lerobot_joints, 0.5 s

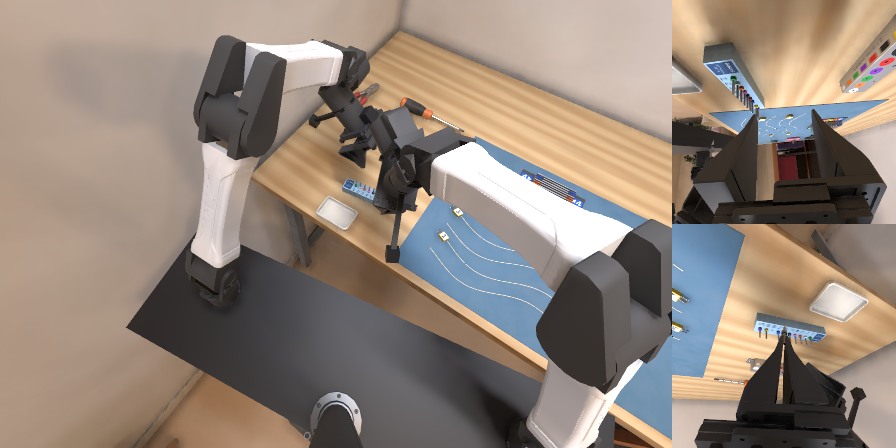R joints 53 30 80 47 99 38, 341 69 113, 34 20 -92, -24 96 12, 2. L joints 7 36 81 57 48 -85, 486 165 80, -1 -68 -74, 100 -6 4, 60. Camera 11 26 684, 41 19 -89, 42 -91 0
{"right_j1.pos": 52.6, "right_j2.pos": 30.4, "right_j3.pos": 80.4, "right_j4.pos": 47.5, "right_j5.pos": 98.8, "right_j6.pos": 38.5, "right_grip.pos": 3, "left_j1.pos": 6.9, "left_j2.pos": 36.4, "left_j3.pos": 81.5, "left_j4.pos": 56.9, "left_j5.pos": 47.7, "left_j6.pos": -85.2, "left_grip.pos": 79}

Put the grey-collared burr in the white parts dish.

{"right_j1.pos": 58.9, "right_j2.pos": 33.0, "right_j3.pos": 85.3, "right_j4.pos": 31.3, "right_j5.pos": 102.3, "right_j6.pos": 27.5, "right_grip.pos": 1, "left_j1.pos": 7.8, "left_j2.pos": 48.5, "left_j3.pos": 59.2, "left_j4.pos": 67.8, "left_j5.pos": 48.2, "left_j6.pos": -84.2, "left_grip.pos": 79}
